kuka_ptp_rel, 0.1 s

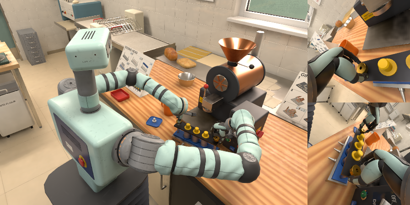R joints 58 63 -57 83 133 -74 -39, 505 -251 126, 0 0 -100, 18 98 0, 21, tips 14 17 104, 13 63 106, 5 37 53. L joints 89 14 -86 82 101 -122 169, 477 -31 128, 0 0 -100, -77 -64 0, 18, tips 12 -18 104, 14 -62 105, 5 -37 55. Torso joints 346. Base. Camera -247 -559 870, 58 58 -57, 70 -71 -1

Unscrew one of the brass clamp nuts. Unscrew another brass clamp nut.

R: PTP_REL {A1 0.29, A2 2.98, A3 -2.59, A4 5.89, A5 -10.86, A6 8.75, A7 15.02}
R: GRIP(21.4)
R: SET_middle({middle_x 0.0, middle_y 0.4, middle_z 1.3})
L: PTP_REL {A1 -2.85, A2 3.40, A3 2.05, A4 4.88, A5 -8.26, A6 6.15, A7 -13.08}
L: GRIP(20.3)
L: SET_middle({middle_x 0.0, middle_y 0.0, middle_z 1.9})
